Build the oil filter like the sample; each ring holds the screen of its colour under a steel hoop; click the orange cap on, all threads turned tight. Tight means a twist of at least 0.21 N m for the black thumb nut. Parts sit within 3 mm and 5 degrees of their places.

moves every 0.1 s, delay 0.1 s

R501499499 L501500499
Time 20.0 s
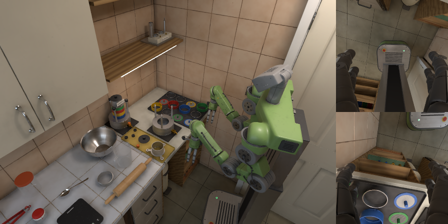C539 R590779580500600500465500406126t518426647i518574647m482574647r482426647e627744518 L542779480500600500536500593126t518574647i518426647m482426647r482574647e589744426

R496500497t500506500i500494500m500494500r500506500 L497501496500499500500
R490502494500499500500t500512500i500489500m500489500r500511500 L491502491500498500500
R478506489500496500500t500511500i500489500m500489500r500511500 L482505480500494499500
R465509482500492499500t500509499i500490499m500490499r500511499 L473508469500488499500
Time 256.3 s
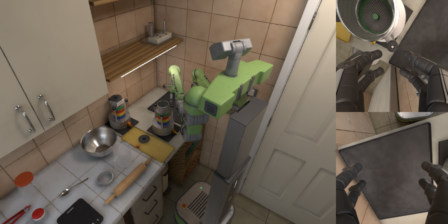C539 R556756604500600500424500435106t519439646i518561646m482561647r482439647e592719541 L509728572499600500509500600035t519526647i518475646m482476646r482524646e523689501

L467472494502471501500
L460483489502463502500r500501500
L456492485503458502500
L456500481504455502500
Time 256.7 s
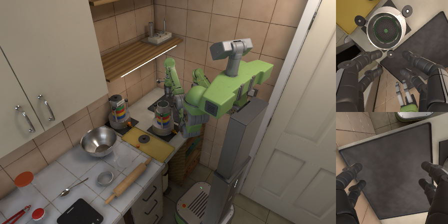C539 R556756605500600500424500435106t519439646i518561646m482561647r482439647e592719541 L494717570497600502464497593034t519525647i518475646m482475647r482525647e517685500

L458507478504455501500
L459515476505456501500
L459521475505456500500
L461526474505456500500e487529486
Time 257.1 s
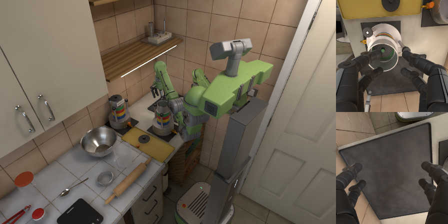C539 R556756604500600500424500435106t519439646i518561646m482561647r482439647e592719541 L476721561493600506415491552034t518525647i518475646m482475647r482525646e511695495

L463530474505457500500
L466535474505459500500e492527483
L469537475505461499500
L474541477505463499500
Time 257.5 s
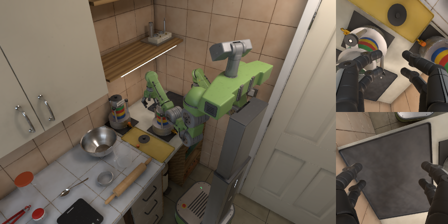C539 R556756604500600500424500435106t519439646i518561646m482561647r482439647e592719541 L461735551490599508401490493034t518525647i518475646m482475647r482525646e507707488

L477544478505465499500
Re499499501 L480546480505468499500e499536486
L483548481504470499500
L487550483504473499500
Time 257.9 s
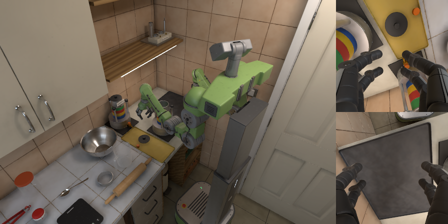C539 R556756604500600500424501435106t519439646i518561646m482561647r482439647e592719541 L452751544488599510413494451034t518525647i518475646m482475647r482525646e506719484

L490550485504477499500
L493551487503481499500
L496549490502485500500
L499540494502490500500
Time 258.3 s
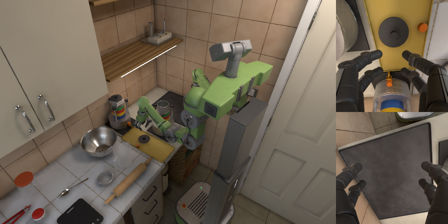C539 R556756604500600500424501435106t519439646i518561646m482561647r482439647e592719541 L447773537487599510435499424034t518525647i518475646m482475647r482525646e507732478

L501529496502495500500
L501517498501498501500
L501509499
L501503499
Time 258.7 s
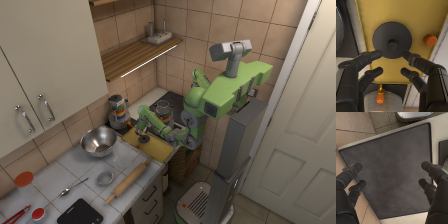C539 R556756604500600500424501435106t519439646i518561646m482561647r482439647e592719541 L446787536486598510442500418034t518525647i518475646m482475647r482525646e510738476

L501501499500500500500
hold
L500499499
L500500499
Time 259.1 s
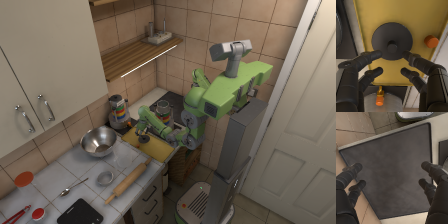C539 R556756604500600500424501435106t519439646i518561646m482561647r482439647e592719541 L447788536486598510443500418034t518525647i518475646m482475647r482525646e510738476

L500504499
L501509500
L501514500
L501515499t500497500i500503500m500503500r500497500
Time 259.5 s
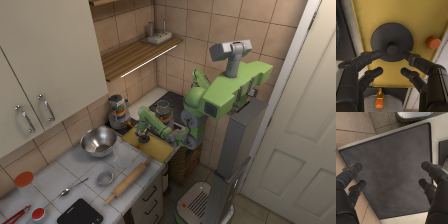C539 R556756604500600500424501435106t519439646i518561646m482561647r482439647e592719541 L446791536486598510442500418034t518525647i518475646m482475647r482525646e510739476

L501511499t500491500i500508500m500509500r500492500
L501506499t500493500i500506500m500505500r500494500
Lt500492497i500512496m500512496r500488496
L501501499t500498500i500502500m500502500r500498500
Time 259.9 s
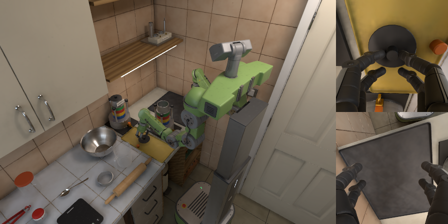C539 R556756604500600500424501435106t519439646i518561646m482561647r482439647e592719541 L447795536486598510442500418021t519518647i518481646m482481647r482519646e510740475

Lt500500501i500499501m500504501r500497501
L500499499t500502501i500498501m500501502r500499502
L500498499t500497499i500504499m500503499r500497499
L500494499t500483493i500523491m500520490r500480491
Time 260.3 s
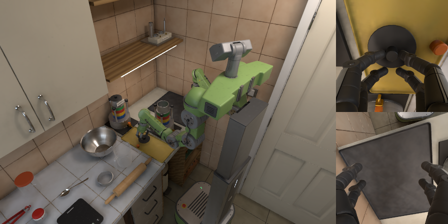C539 R556756604500600500424501435106t519439646i518561646m482561647r482439647e592719541 L447795536486598510442500418021t519518647i518481647m482486647r482515647e510740475

L501487500t500473487i500536481m500533480r500467481
L502473502t500470484i500540475m500534477r500466478
L503461504t500473485i500538477m500526483r500474483
L504451506t500475487i500536480m500524485r500476485
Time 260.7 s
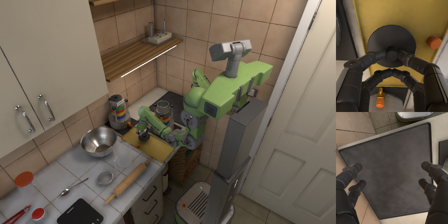C539 R556756604500600500424501435106t519439646i518561646m482561647r482439647e592719541 L447785537485598510442500418015t519515646i518484646m482496642r482505642e510737476

L504447509t500477488i500534482m500522487r500478487
L504444511t500478489i500533483m500521488r500479488
L505445512t500479490i500532484m500520489r500480489
L506446513i500531484m500519489r500481489
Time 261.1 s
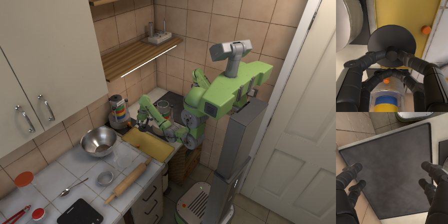C539 R556756604500600500424501435106t519439646i518561646m482561647r482439647e592719541 L449762541485598510442500418015t519515646i518483646m482495642r482506642e507728481

L507446514i500530485m500519490r500481490
L510447515t500480491m500518490r500482490
L513449517i500529486
L517452519t500481491
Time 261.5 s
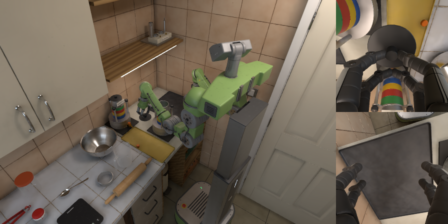C539 R556756604500600500424501435106t519439646i518561646m482561647r482439647e592719541 L452743547485598510443500418015t519515646i518483646m482495642r482506643e505719487

L522454522i500528486m500517491r500483491
L529460524t500482492i500527488m500516492r500484492
L535467525
L541477525
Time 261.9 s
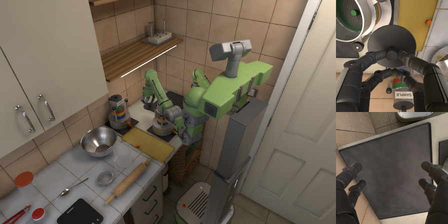C539 R556756604500600500424501435106t519439646i518561646m482561647r482439647e592719541 L462725557485598510443500418016t519515646i518483646m482495643r482506643e506704493

Re499501501 L545485525i500526488m500515492r500485492e519476509
L547495524t500483492m500514492e520485509
L546500522e518497511
L538506516t500484493i500525489m500513493r500486493e514505510
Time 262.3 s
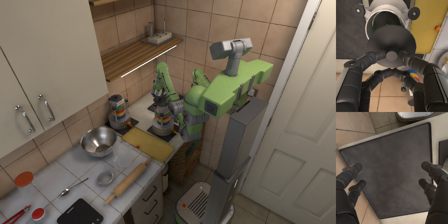C539 R556756604500600500424501435106t519439646i518561646m482561647r482439647e592719541 L483721569485598510443500418016t519515646i518483646m482495643r482506643e516696499

L527504511e510502507
L516505505e506501503
L508503501e503500502
L503501499e501500501
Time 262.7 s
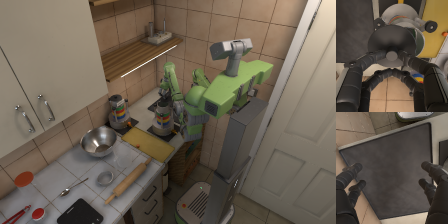C539 R556756605500600500424500435106t519439646i518561646m482561647r482439647e592719541 L491723573485598510443500418016t519515646i518483646m482495643r482506643e519696500

Le500499501
hold
hold
hold
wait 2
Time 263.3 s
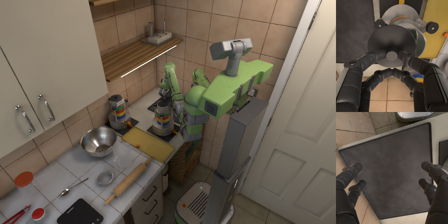C539 R556756604500600500424500435106t519439646i518561646m482561647r482439647e592719541 L491723573486598510443500418016t519515646i518483646m482495643r482506643e519696500

L500499497
hold
hold
hold
L495500494
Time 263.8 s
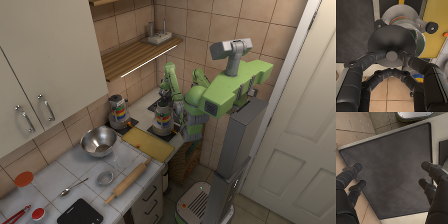C539 R556756604500600500424500435106t519439646i518561646m482561647r482439647e592719541 L491723572486598510442500418016t519515646i518483646m482495643r482506643e519696500

L489501489
L486502486
L487501486
L490501489
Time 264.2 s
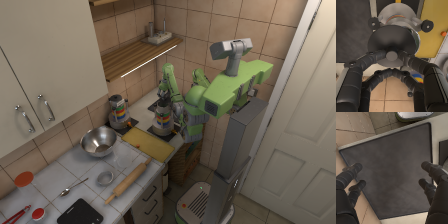C539 R556756604500600500424500435106t519439646i518561646m482561647r482439647e592719541 L487724569486598510443500418016t519515646i518483646m482495643r482506643e518697497

L494501493
L497505496
L500509498
L501512499
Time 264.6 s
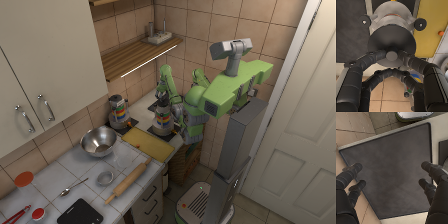C539 R556756604500600500424500435106t519439646i518561646m482561647r482439647e592719541 L484725567486598510442500418016t519515646i518483646m482495643r482506643e517699495

L501510499
L500507498
L500505498
hold
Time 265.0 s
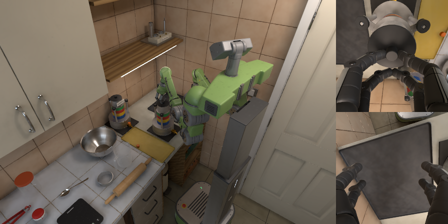C539 R556756604500600500424500435106t519439646i518561646m482561647r482439647e592719541 L485730567486598510442500418016t519515646i518483646m482495643r482506643e517702495

hold
Lt500488495i500519492m500510495r500490495
L500499499t500496499i500507498m500503499r500496499
Lt500501500i500499500m500499500r500501500
Lt500501500m500499500r500501500
Lt500501500i500498500m500499500r500502500
L501498498t500502500i500498500m500498500r500502500
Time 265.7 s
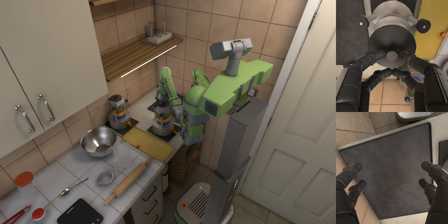C539 R556756604500600500424500435106t519439646i518561646m482561647r482439647e592719541 L485730567486598510442500418020t519517647i518481647m482493643r482508644e517702495

L501493498t500506500i500495500m500492501r500508501
L501488499500501500500t500507500i500493500m500487502r500512502
L504484500499504500500t500504500i500496500m500487502r500512502
L508484502498509500500t500500499i500501500m500491502r500507502
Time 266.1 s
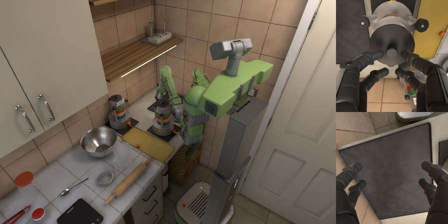C539 R556756604500600500424500435106t519439646i518561646m482561647r482439647e592719541 L485727567486598510442500419031t519523647i518476647m482485645r482516645e517700495

L515487507496521500500t500502500i500498500m500492501r500507501
L522492511494532500500i500498500m500494501r500505501
L526498513493540500500
L525502513493543499500r500502500
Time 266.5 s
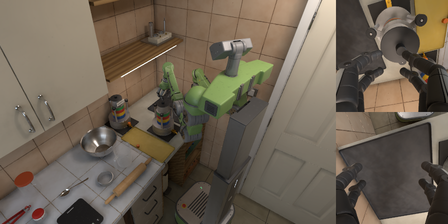C539 R556756604500600500424501435106t519439646i518561646m482561647r482439647e592719541 L492722570489599507417495444035t519525647i518474647m482475646r482524647e519693498

L524505512494544499500e505496512
L522508510495544498500r500501500e504501512
L521512508495545498500e504504511
L519514505496544498500e504503508
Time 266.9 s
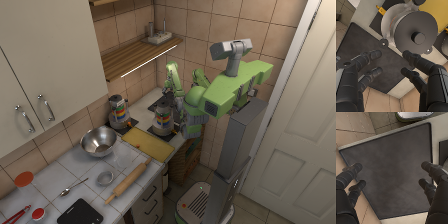C539 R556756604500600500424500435106t519439646i518561646m482561647r482439647e592719541 L502725576494600503400494505036t519526647i518474647m482474646r482526647e521690503

L516519502497543497500e504505502
L512522499498539497500e502510500
L509523495498530498500e502514498
L505522493499520499500
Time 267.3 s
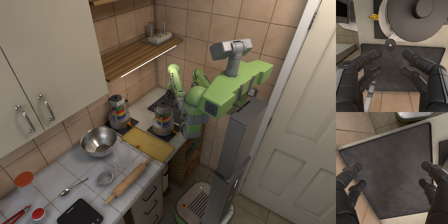C539 R556756604500600500424500435106t519439646i518561646m482561647r482439647e592719541 L508734577499600500420499560036t519526647i518474647m482474646r482526647e523692504

L502515495500510499500
L500509497
hold
L500501498
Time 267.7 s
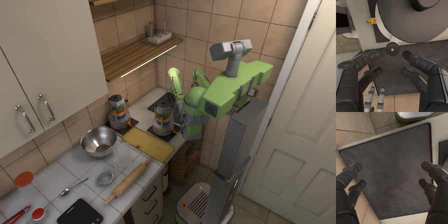C539 R556756604500600500424500435106t519439646i518561646m482561647r482439647e592719541 L509740576500600500429500570036t519526647i518474647m482474646r482526647e523697503

hold
hold
L499503498
L499508497t500499500i500501500m500501500r500499500
L499511497
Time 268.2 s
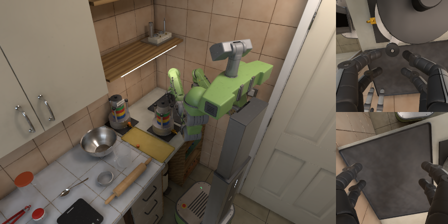C539 R556756604500600500424500435106t519439646i518561646m482561647r482439647e592719541 L509742576500600500429500570036t519526647i518474647m482474646r482526647e523699502

L499510498t500497500i500503500m500502500r500497500
L500507499t500492500i500508500m500508500r500492500
L500504499t500488500i500512500m500511500r500488500
Lt500495500i500505500m500505500r500495500
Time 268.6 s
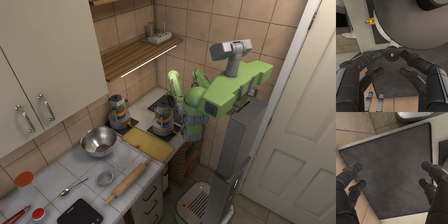C539 R556756604500600500424500435106t519439646i518561646m482561647r482439647e592719541 L509745576500600500428500570026t519520647i518479647m482479646r482521647e523701502

Lt500492496i500512495m500510496r500489495
Lt500482491i500528486m500523488r500477488
Lt500471484i500540475m500535478r500465478
Li500539477m500527483r500473483
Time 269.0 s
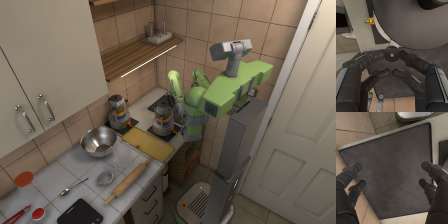C539 R556756604500600500424500435106t519439646i518561646m482561647r482439647e592719541 L509745576500600500429500570020t518518646i518482646m482494641r482505641e523701502

L500499498501500500500t500470484i500541476m500526484r500475484
Lm500525485r500475485
L501499498500501500500
L501499497500508500500
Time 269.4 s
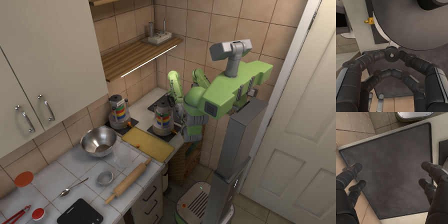C539 R556756604500600500424500435106t519439646i518561646m482561647r482439647e592719541 L509745576500600500429500571020t518517646i518482646m482494641r482504641e523701502

L502499496500515500500
L502499496500519500500
L502499495500520500500
L502499495500521500500
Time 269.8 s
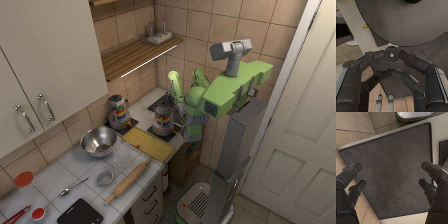C539 R556756604500600500424500435106t519439646i518561646m482561647r482439647e592719541 L509745575500600500445500584019t519517646i518482646m482494641r482504641e524701501

L502499495500519500500
L501499497500512500500
hold
hold
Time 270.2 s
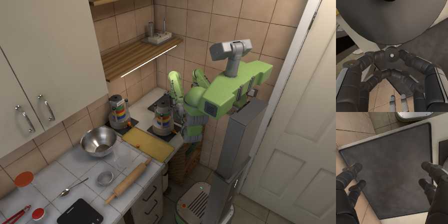C539 R556756604500600500424500435106t519439646i518561646m482561647r482439647e592719541 L510745574500600500464500593019t520517646i518482646m482494641r482504641e524699500

L501499497500511500500
Re499499501 L501499495500520500500e500502498
L501499494501524500500
L500499494501525500500
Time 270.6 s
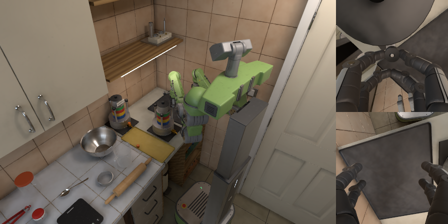C539 R556756605500600500424500435106t519439646i518561646m482561647r482439647e592719541 L510745573500600500484500599019t521517646i518482646m482494641r482504641e524700499

L500499494500525500500
L500499495500523500500t498477490i501532484m500520489r500481489
L504499496500515500500t500492498i500511497m500507497r500493497
L505498497t501501500i500498500m500499500r500501500
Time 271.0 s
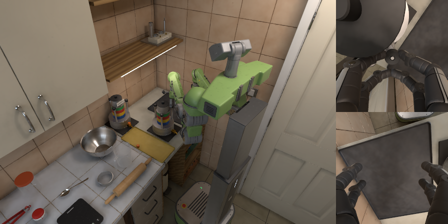C539 R555756604501600500424501435106t519439646i518561646m482561647r482439647e592719541 L509745572500600501514499599018t520517646i518483646m482494642r482504641e524699497

Lt500502500i500497500
Lt500502500i500497500m500499500r500501500
Lt499502500i500497500m500499500r500502500
Lt499505499i500494500m500492501r500508501
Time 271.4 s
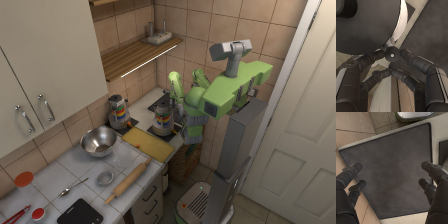C539 R556756604500600500424500435106t519439646i518561646m482561647r482439647e592719541 L510745572500600500515500599025t521521647i518479646m482492642r482506642e525698497

Lt498506500i500494500m500488503r500513503
Lt498504500i500496500m500487503r500514503
Lt499500500i500499500m500490503r500511503
Lt499499500i500501500m500494502r500507502
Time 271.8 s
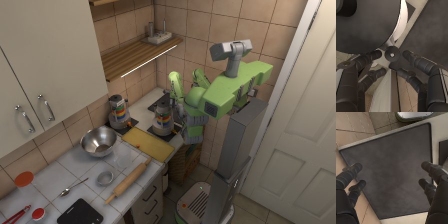C539 R556756604500600500424500435106t519439646i518561646m482561647r482439647e592719541 L510745572500600500515500599036t519526646i518474646m482480645r482519645e525698497

hold
Lm500498501r500502501
hold
L500497499m500499500r500501500
L500492499r500501500
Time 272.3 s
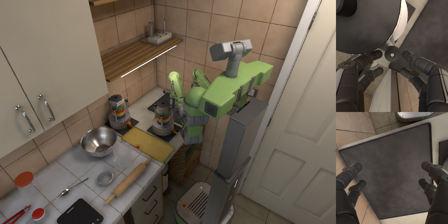C539 R556756604500600500424500435106t519439646i518561646m482561647r482439647e592719541 L510745572500600500515500599034t518525646i518475646m482476647r482524647e525698497

L500487498
L502481497
L504479496500497500500
L512486492500490500500
